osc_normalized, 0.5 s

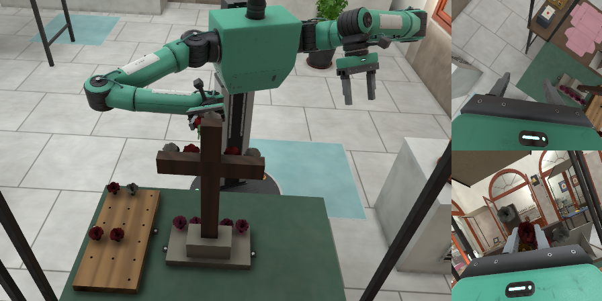R 572 -359 1250, 85 -43 31, -36 -90 -26, 33. L 633 99 1302, 50 5 -87, 9 -100 0, 72. Base. Camera 1352 -563 1845, -72 26 -65, 31 95 4

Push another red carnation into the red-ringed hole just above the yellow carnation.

[0.177, 0.138, 0.007, -0.042, -0.123, -0.001, 0.52, -0.002, 0.001, 0.001, 0.000, 0.000, 0.000, -0.30, 0.000, 0.000, 0.000]
